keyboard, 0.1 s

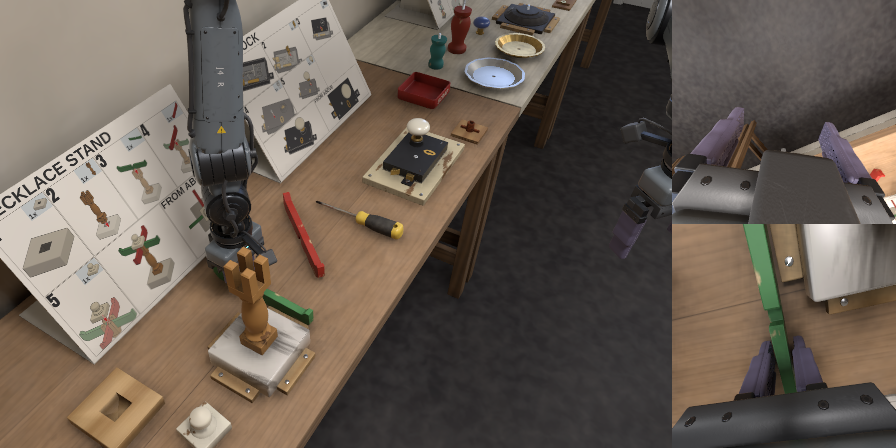R -175 803 660, 0 100 0, -55 0 -84, 25. L 450 586 563, 0 100 0, -95 0 -33, 94. Base. Camera 1580, 0 70 71, 100 0 0

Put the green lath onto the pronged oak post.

R> x19
